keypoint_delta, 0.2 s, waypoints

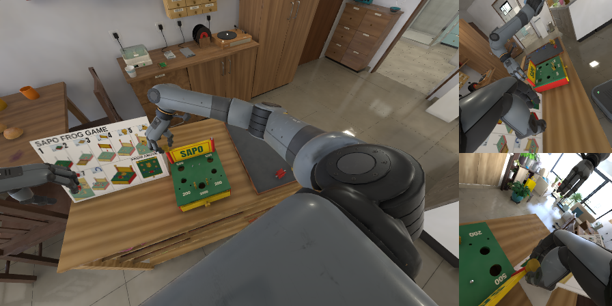R -270 543 421, 0 100 1, -73 0 -68, 24, tips 16 23 123, 25 64 125, 6 64 124, -13 40 66. L -468 440 176, 1 100 -1, -73 0 -68, 35, tips 17 -21 123, 26 -72 125, 6 -73 124, -15 -73 121. Base. Head -33 54. Camera 1597, 0 81 59, 100 0 0

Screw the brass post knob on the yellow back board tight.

R501500502495500465505500529t501514497i499492497m500492497r500500496 L501500501500499499500499499t500500500i500500500m500500500r500500500 B500500500 E500500
